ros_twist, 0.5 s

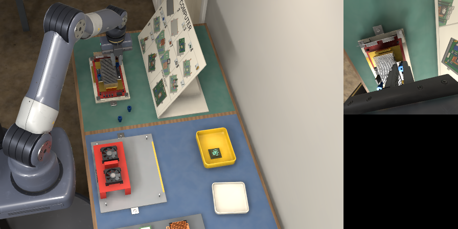R 379 426 878, 0 0 -100, 100 5 0, 13. Base. Camera 236 -845 2269, 17 57 -80, 98 -21 6

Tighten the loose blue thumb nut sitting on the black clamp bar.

twist: {linear: {x: 0.008, y: -0.004, z: 0.000}, angular: {x: -0.01, y: 0.00, z: -1.87}}
gripper: {position: 0.011}
cmd_vel: {linear: {x: 0.000, y: 0.000}, angular: {z: 0.000}}
